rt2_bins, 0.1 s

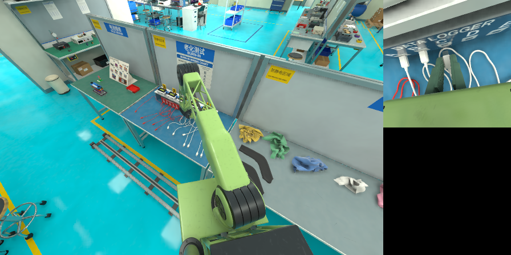R 968 10 30, 36 -35 -86, -68 -73 0, 16. Base. Head -10 52. Camera 14 182 1088, 61 -11 -79, -17 -99 0

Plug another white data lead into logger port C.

0 128 128 128 128 128 128 255 128 128 128 128 128
